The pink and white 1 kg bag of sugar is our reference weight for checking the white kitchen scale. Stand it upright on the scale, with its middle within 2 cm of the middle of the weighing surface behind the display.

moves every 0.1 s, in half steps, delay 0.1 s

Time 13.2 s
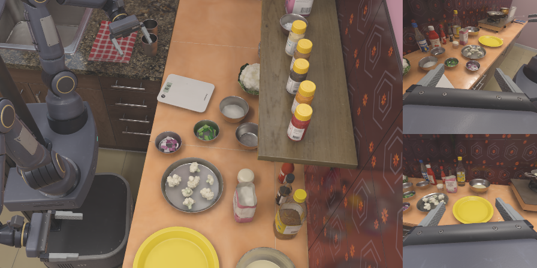C555 R419775358597523505508491401110e367712414 L444775542547532418413504451110e363716550

hold
R510504504500498500500
R528510509500494500500
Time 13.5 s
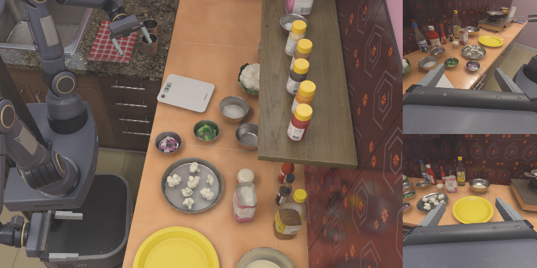C555 R420776358597523506508491401110e367712414 L444775542547532418413504451110e363716550

R549520516500488502500
R569528523500484502500
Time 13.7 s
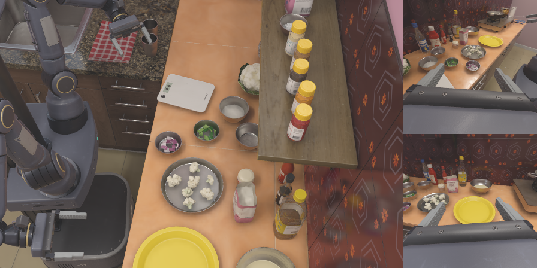C555 R423777359597523508511491401110e367712414 L445775542547532418413504451110e363716550

R583534531500484504500
R591536536502486504500
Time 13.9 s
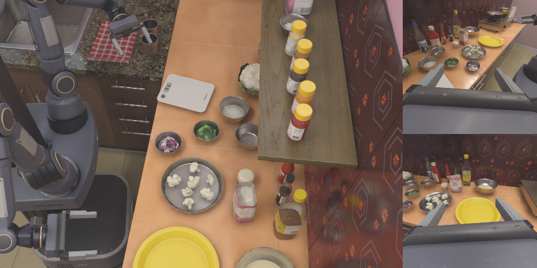C555 R431780362596524515517491402110e367713411 L445775542547532418413504451110e363716550

R595534538502486506500 L498498500
R593532538500488506500
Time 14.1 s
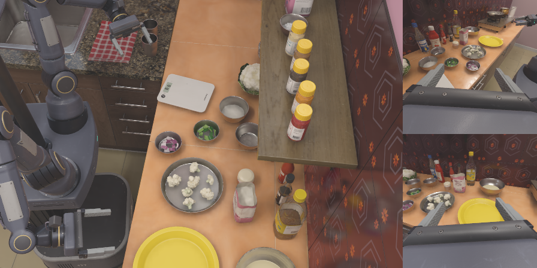C555 R444785367594526521524492403110e369714405 L445775542547532418413504451110e363716550

R590528542498492508500
R592528546498494510500
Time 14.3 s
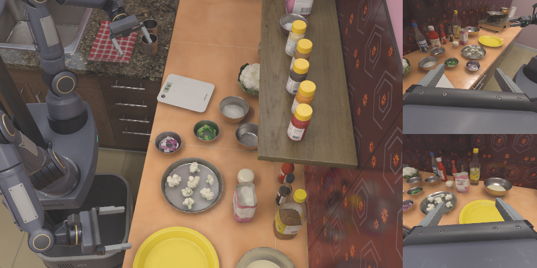C555 R452788370593528524527492404110e369714403 L444775542547532418413504451110e363716550

R590526546500496510500
R592524546500498510500
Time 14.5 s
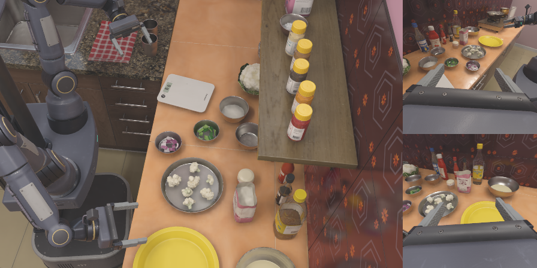C555 R464791376591533526530493405110e372715398 L444775542547532418413504451110e363716550

R590520548500500510500
R588516550498502512500
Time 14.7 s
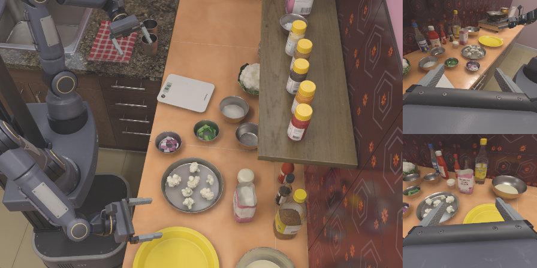C555 R474794381589536527531494405110e375717395 L445775542547532418413504451110e363716550

R588516554497506514500
R588514554499508514500
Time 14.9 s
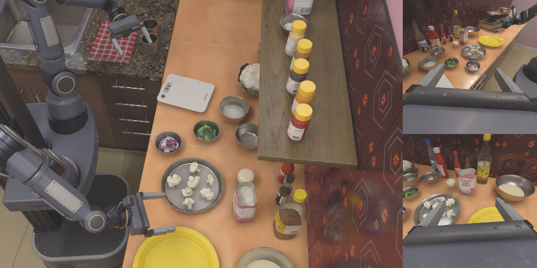C555 R481795385588540526530495405110e377717393 L445775542547532418413504451110e363716550

R588514554499510514500
R588514552499512516500
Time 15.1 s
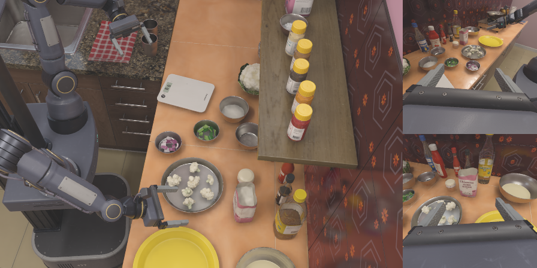C555 R491797391587544523528496404110e381718391 L445775542547532418413504451110e363716550

R588518548499516516500
R588520544499518516500
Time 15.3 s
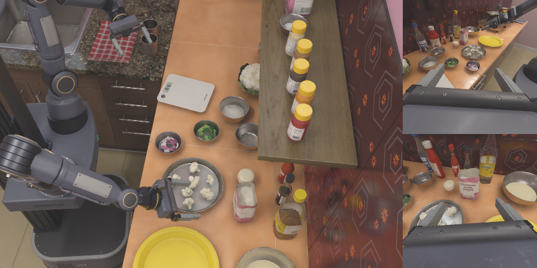C555 R500799397585549519523497403110e388720388 L445775542547532418413504451110e363716550

R584528540499518518500
R575530529499518518500
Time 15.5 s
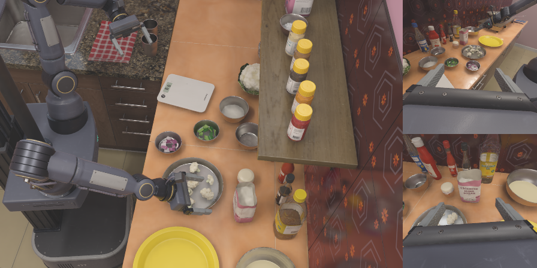C555 R510801402583555514517499402110e396723387 L445775542547532418413504451110e363716550

R561530519501518514500e573520523
R542524506502514510500e553516522
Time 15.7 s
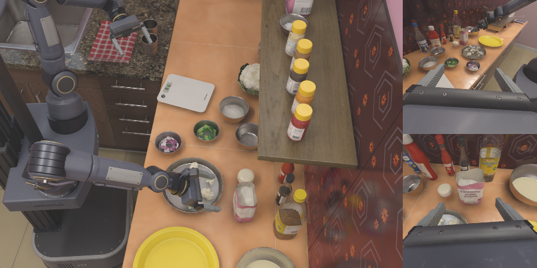C555 R518805405579560508511499401110e405726388 L445775542547532418413504451110e363716550

R524514501500508506500e531512513
R508506498e514506503
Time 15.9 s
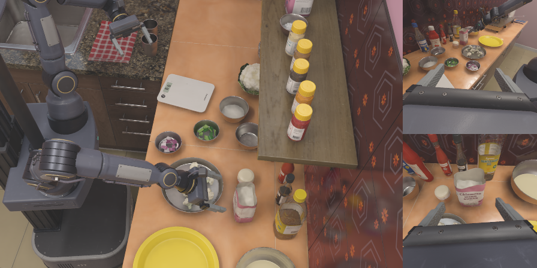C555 R522808406577563505506500400110e411728390 L445775542547532418413504451110e363716550

hold
hold
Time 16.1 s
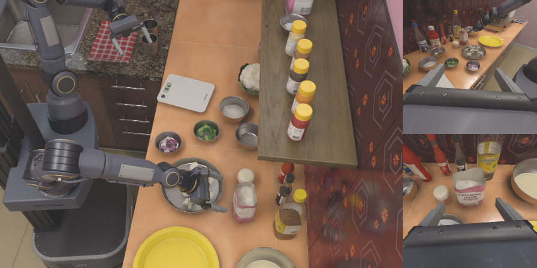C555 R522808406577563505506500400110e413728391 L445775542547532418413504451110e363716550

hold
hold
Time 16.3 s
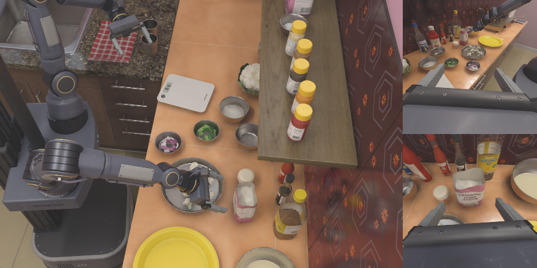C555 R522808406577563505506500400110e413728391 L445775542547532418413504451110e363716550

hold
R496496498
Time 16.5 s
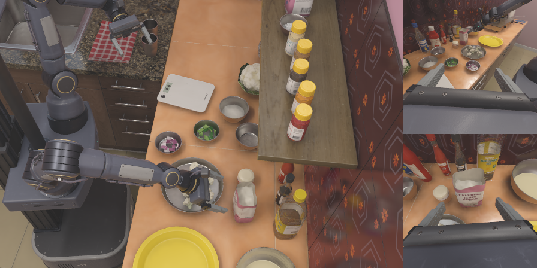C555 R522808406577563505506500400110e413728391 L445775542547532418413504451110e363716550

hold
hold
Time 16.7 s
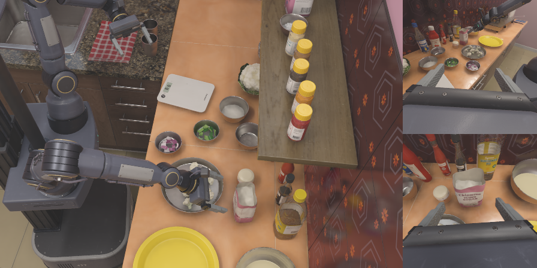C555 R522808405577563504506500400110e412728391 L445775542547532418413504451110e363716550

hold
R510508502500502500500
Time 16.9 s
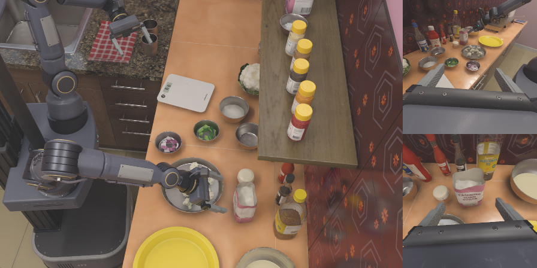C555 R522808405577563504506500400110e412728391 L445775542547532418413504451110e363716550

R524518503
R540532506500502500500
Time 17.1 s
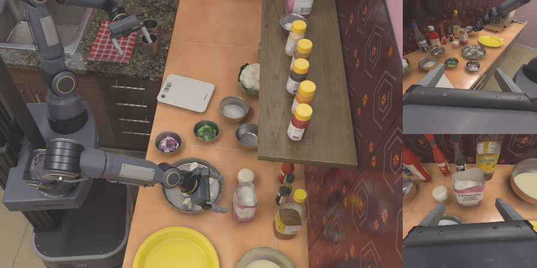C555 R524809406577563504505500400110e413728391 L445775542547532418413504451110e363716550

R550542504500504500500
R558546506
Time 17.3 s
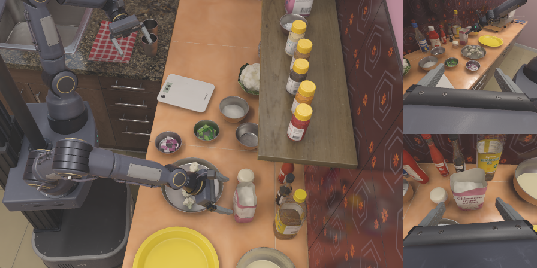C555 R529814406577564503504500400110e418731393 L445775542547532418413504451110e363716550

R558546502
R550540498
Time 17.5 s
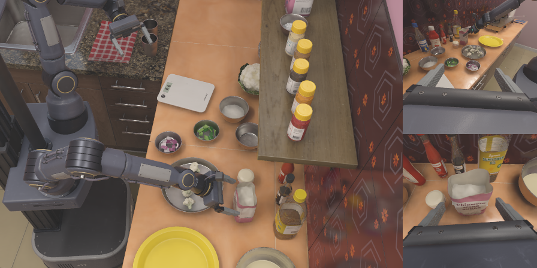C555 R535819407577564503503500400110e425735396 L445775542547532418413504451110e363716550

R540532500
R530522501
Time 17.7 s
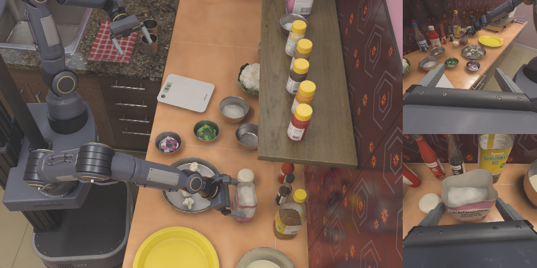C555 R541823407577564503503500400110e431740396 L445775542547532418413504451110e363716550

R522516499
R512508498
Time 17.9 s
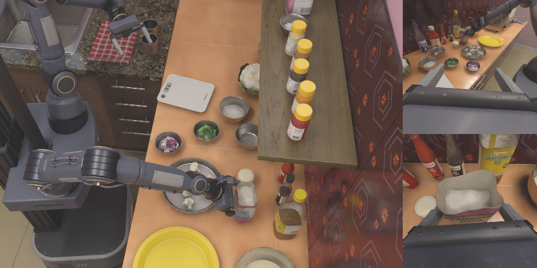C555 R544826407577564502503500400110e434743395 L445775542547532418413504451110e363716550

hold
hold
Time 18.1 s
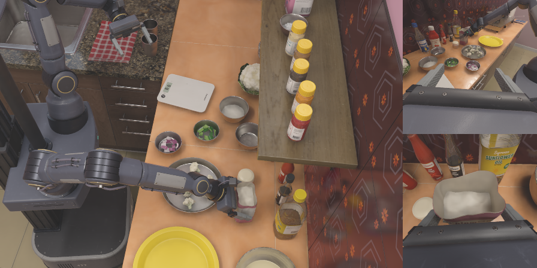C555 R545827407577563502503500400110e435745395 L445775542547532418413504451110e363716550

R496498502500500498495
hold
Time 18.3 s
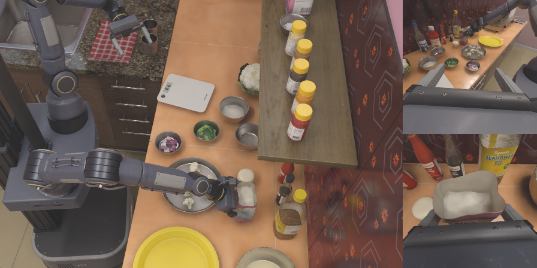C555 R545827407577563502503500400110e435745395 L445775542547532418413504451110e363716550

R498498502500500500500
hold
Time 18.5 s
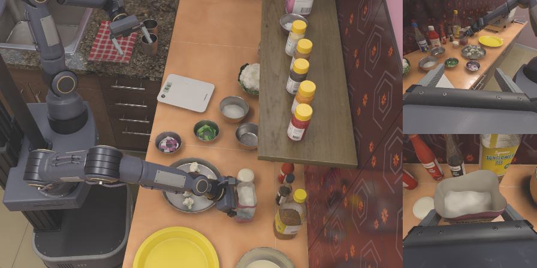C555 R545827407578563503503500400110e435745397 L445775542547532418413504451110e363716550

hold
R498498500
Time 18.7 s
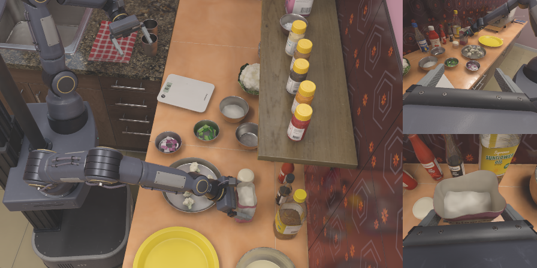C555 R545827407577563502503500400105e435745396 L445775542547532418413504451110e363716550

R498498500500500500495
hold
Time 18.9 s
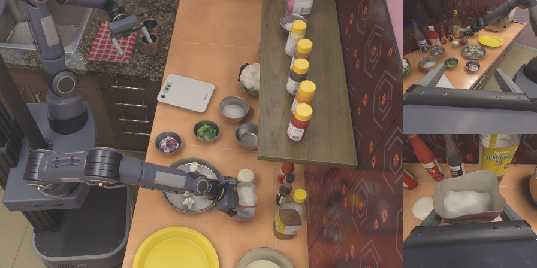C555 R545827407577563502503500400100e435745396 L445775542547532418413504451110e363716550

R498498500500500500495
hold
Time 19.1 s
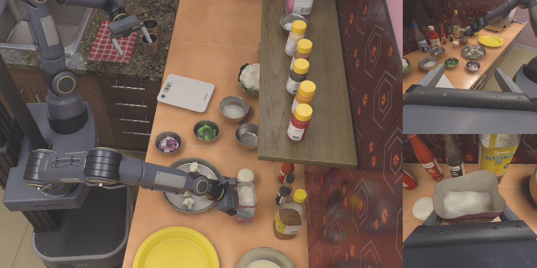C555 R545827407577563502503500400095e435745396 L445775542547532418413504451110e363716550

R498498500500500500495
hold
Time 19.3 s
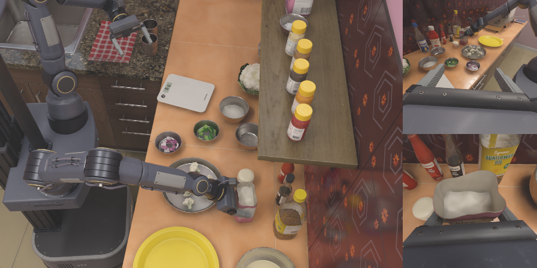C555 R545827407577563502503500400091e435745395 L445775542547532418413504451110e363716550

R498498500500500500495
hold
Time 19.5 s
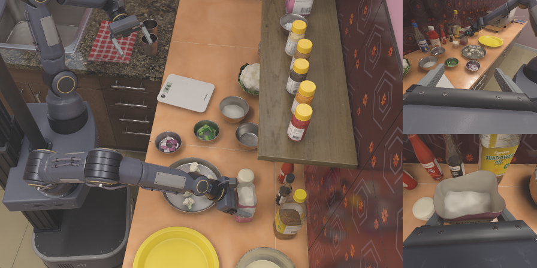C555 R545827407577563502503500400088e435745395 L445775542547532418413504451110e363716550

R498498500500500500495
hold
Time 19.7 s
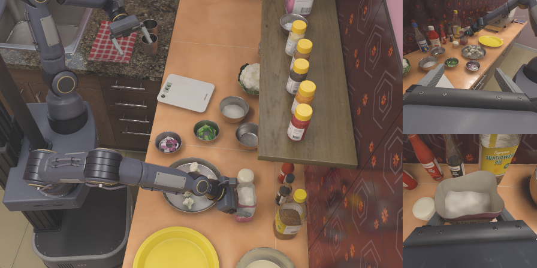C555 R545827407577563503503500400086e435745395 L445775542547532418413504451110e363716550

hold
hold
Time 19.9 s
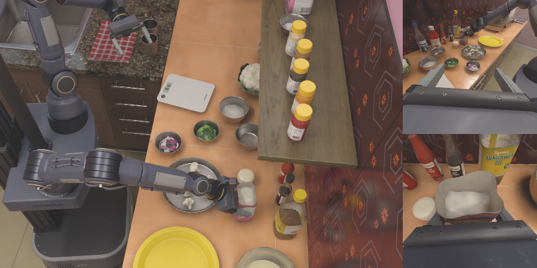C555 R545827407577563503503500400085e435745395 L445775542547532418413504451110e363716550

R498498500500500500495
R498496500
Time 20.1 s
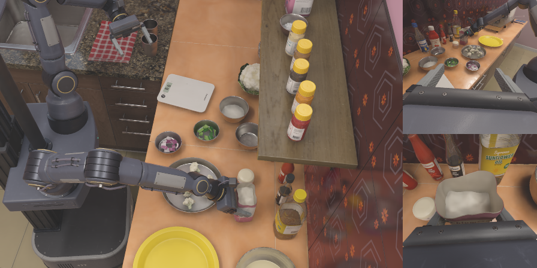C555 R545827407577563502503500400085e435745395 L445775542547532418413504451110e363716550

R498484500
R496466500
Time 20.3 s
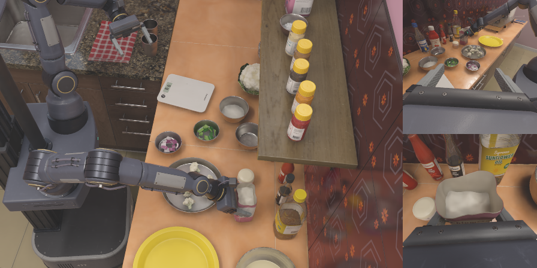C555 R545827407577564502503500400085e435746394 L445775542547532418413504451110e363716550

R492440500
R486426501500500496500
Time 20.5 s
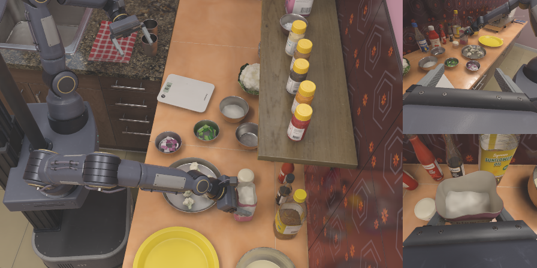C555 R545823407577564502503500400085e434745393 L445775542547532418413504451110e363716550

R480422501
R476428499
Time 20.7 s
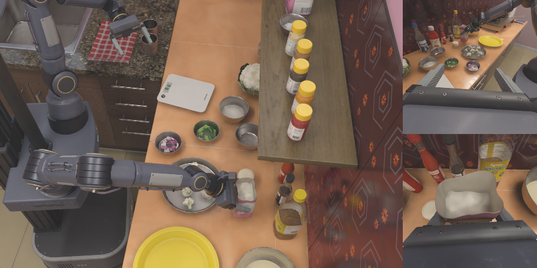C555 R543816407577564502503500400085e431743390 L445775542547532418413504451110e363716550

R478444499
R484464499
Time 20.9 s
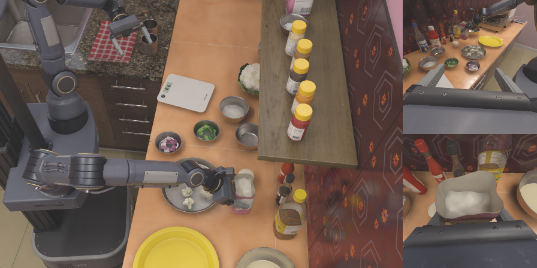C555 R541809407577564502503500400085e427740389 L445775542547532418413504451110e363716550

R492478502
hold
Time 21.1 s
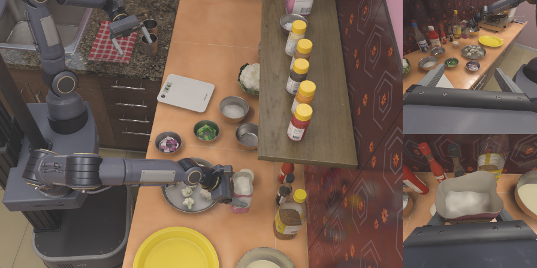C555 R539807406577563502503500400085e424738388 L445775542547532418413504451110e363716550

R496494502
hold
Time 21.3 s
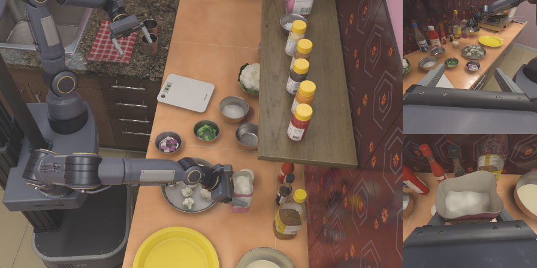C555 R539807407577563502503500400085e424738388 L445775542547532418413504451110e363716550

R494492504
R489490520500494498500
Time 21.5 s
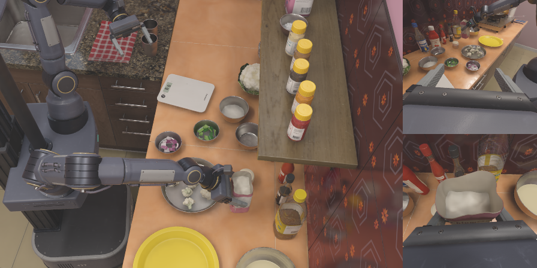C555 R539807407577563502503500400085e424738388 L445775542547532418413504451110e363716550

R480488543500488498500
R469488571500482498500
